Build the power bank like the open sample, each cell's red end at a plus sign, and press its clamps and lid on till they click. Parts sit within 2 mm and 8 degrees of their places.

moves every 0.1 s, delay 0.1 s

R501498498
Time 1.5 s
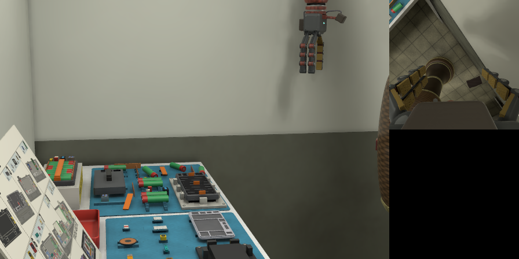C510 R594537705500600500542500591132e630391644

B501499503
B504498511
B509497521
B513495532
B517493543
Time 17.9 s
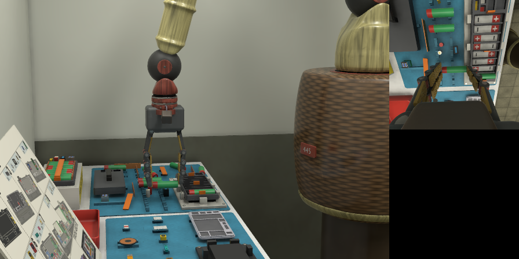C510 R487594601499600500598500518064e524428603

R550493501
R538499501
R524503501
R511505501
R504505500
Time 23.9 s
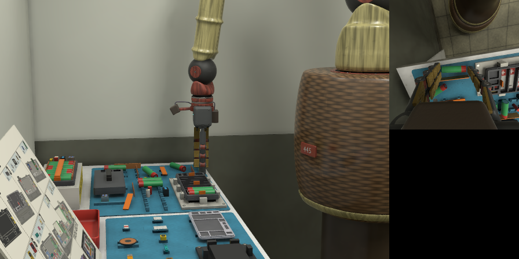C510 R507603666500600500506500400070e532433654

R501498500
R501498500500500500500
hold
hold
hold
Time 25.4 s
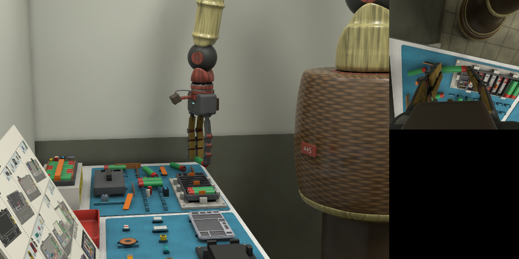C510 R507591650499600501551501414064e534422642

R499491436499447499500
R499495436499448499500
R499500438499450500500
R498504443499454500500
R499508457499465500500
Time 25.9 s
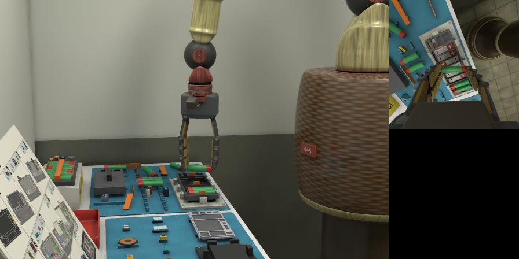C510 R506589617500600501599500489064e532418617

R500510473499477500500
R501510488499489500500
R501508497
R501505501
R501503501
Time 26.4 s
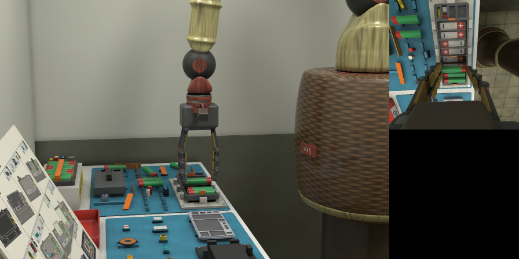C510 R506594607500600500598500518064e529423608

hold
hold
hold
R500499499
R500501499
R500505500
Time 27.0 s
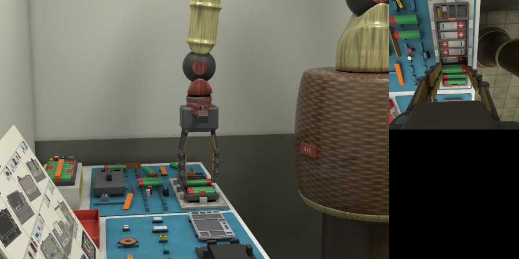C510 R506595607500600500598500518064e528424608

R501507500
R501505500
R502502500
hold
hold
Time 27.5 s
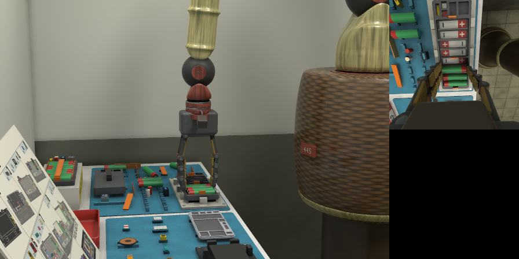C510 R505598607500600500598500518064e527427608

hold
hold
R500498500500500500510
R501498500500500500506
hold
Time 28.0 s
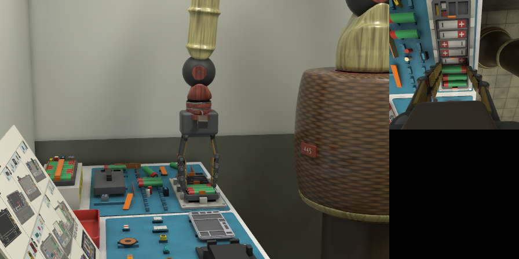C510 R505598607500600500598500518064e527427608

hold
hold
hold
hold
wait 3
R501491500
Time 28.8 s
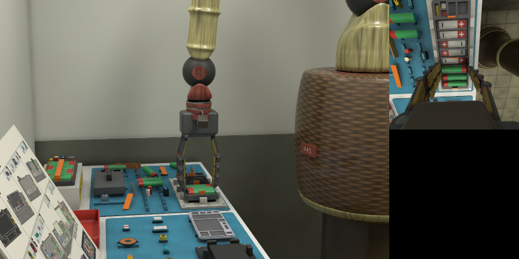C510 R506598607500600500598500518070e527427608

R501484501
R499483508500503501500
R498488518500508500500
R494492534500515500500
R490494549500521500500
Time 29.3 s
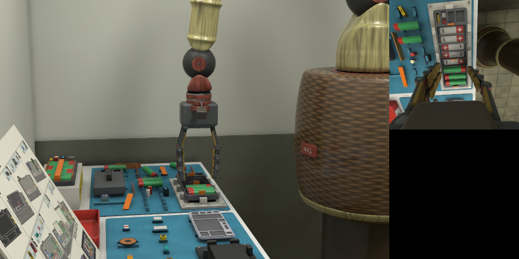C510 R505593610499600500599501513070e529422611

R488496560500525500500
R487497564500527500500
R488499564500528500500
R488500563501527500500
R488502563501527500500
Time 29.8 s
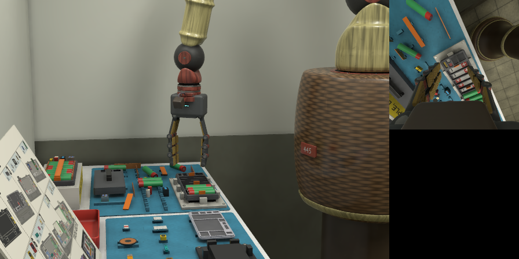C510 R498591640500600499595500469070e530423632

R487504563501527500500
R489506561501526500500
R489507556501524500500
R492507542501518500500
R495507526502512500500
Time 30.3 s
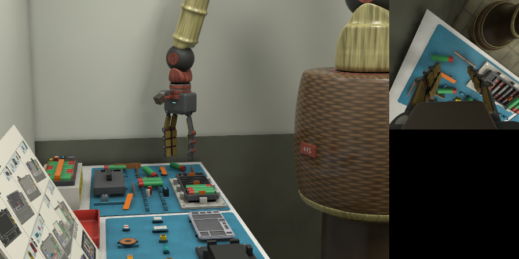C510 R491595672500600499570499429070e531431652

R499506511502506501500
R500505502
R502504499
R501502499
R501500500
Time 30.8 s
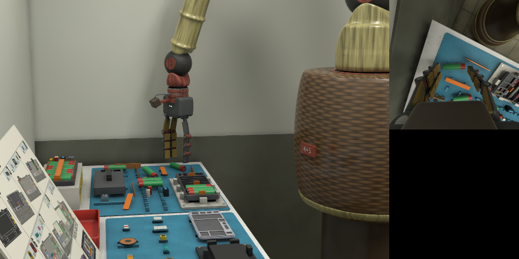C510 R489598679499600500562500421070e530435656

hold
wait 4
R501498499
hold
hold
R501502499
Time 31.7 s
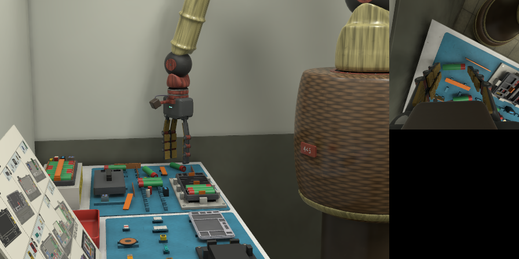C510 R489599679499600500562501421070e530435656

R501506499500500499500
R502508499
R501506500
R502504500
R502501500
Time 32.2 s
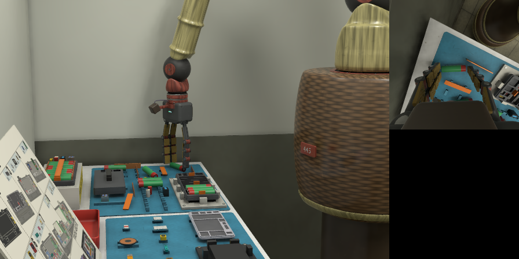C510 R489603679500600500562500421070e528438657

hold
R501498499500500501491
hold
hold
hold
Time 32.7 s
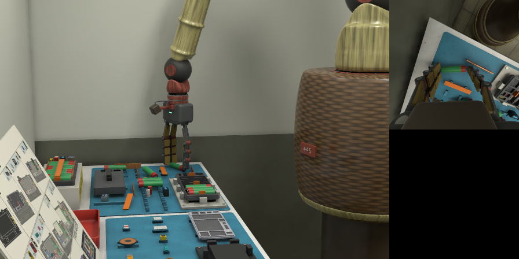C510 R489603679500600500562500421070e528439657

hold
hold
hold
hold
R501499500500500500496
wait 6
R501491499
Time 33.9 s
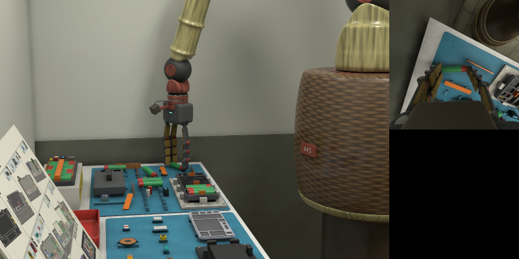C510 R489603679500600500562500421064e528439657

R502484498500499500500
R503482492500496500500
R506486482500492500500
R508487467500485500500
R511486454500479500500
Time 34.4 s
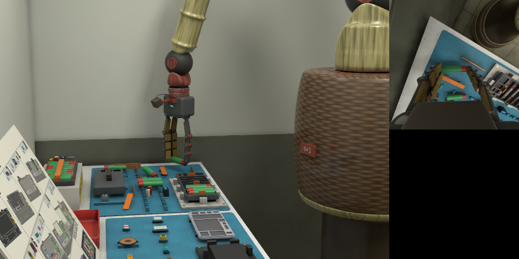C510 R490597674500600500568500427064e530433654

R513486445500475500500
R514487442499474500500
R514489441499473499500
R514491441499473499500
R514493441499473500500
